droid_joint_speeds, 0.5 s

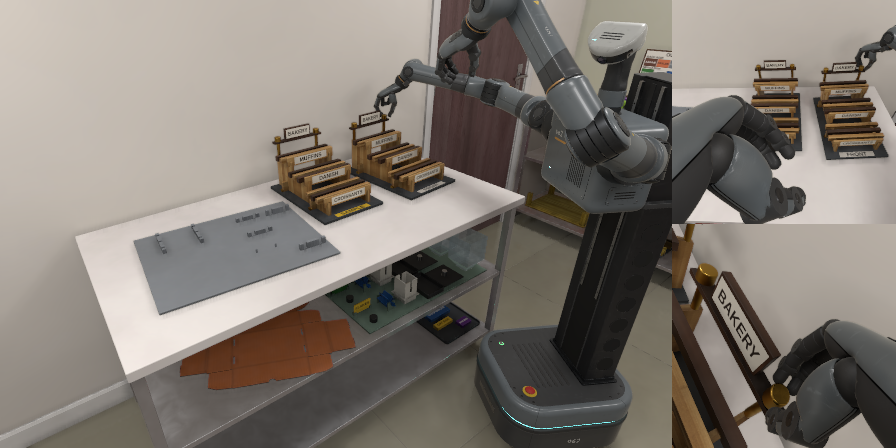R joints 31 93 -20 55 89 -62 -2, 511 -771 220, 3 -2 -100, 90 -42 3, 23, tips 16 28 122, 25 68 124, 6 67 124, -13 40 61. L joints 100 56 -37 92 119 -90 47, 466 -4 522, -40 -34 -85, -76 64 10, 29, tips 17 -24 123, 26 -70 125, 6 -70 124, -15 -70 121. Torso joints 577. Base. Camera 885 1125 728, -7 -87 -48, -100 9 -3

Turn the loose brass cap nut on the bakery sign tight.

[0.23, -0.12, 0.02, -0.27, 0.04, -0.16, -0.48, 0.76, 0.000, 0.000, 0.000, 0.000, 0.000, 0.000, 0.000, 0.000, 0.000, 0.000, 0.000, 0.000, 0.00, 0.00, 0.00, 0.00, 0.00, 0.00, 0.00, 0.70, 0.000, 0.000, 0.000, 0.000, 0.000, 0.000, 0.000, 0.000, 0.000, 0.000, 0.000, 0.000, 0.000, 0.000, 0.000, 0.002]
